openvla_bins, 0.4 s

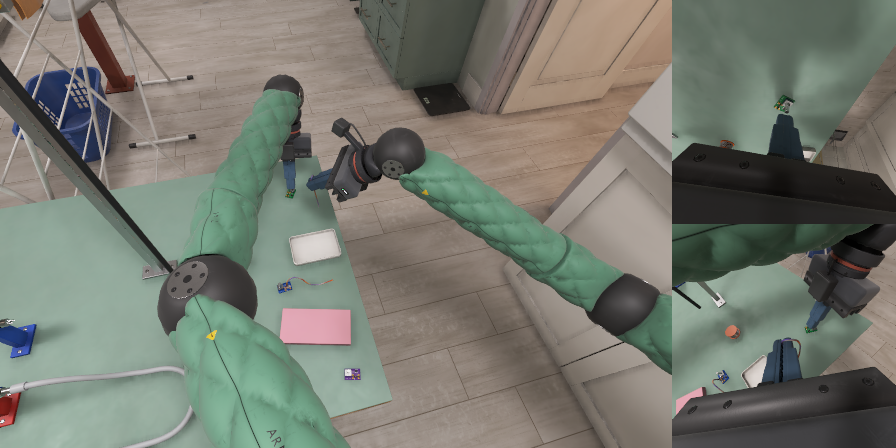R -46 -86 732, -74 17 65, 30 -79 54, 2. L -113 -102 867, 1 86 51, 100 -4 5, 0. Camera 702, 2 -56 -83

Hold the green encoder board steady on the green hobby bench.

129 128 128 128 128 128 0 128 125 126 126 129 130 83
